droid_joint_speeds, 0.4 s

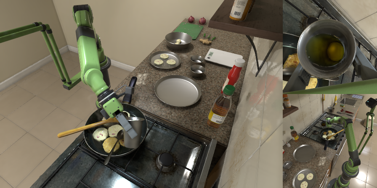R joints 46 41 80 54 34 25, 510 -385 1045, 75 -15 -64, 46 -57 68, 64. Camera 704 -659 1561, -36 62 -70, 87 50 -1

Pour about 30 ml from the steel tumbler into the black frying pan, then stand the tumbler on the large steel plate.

[-0.02, -0.09, 0.38, 1.22, -0.24, -1.29, 0.55]
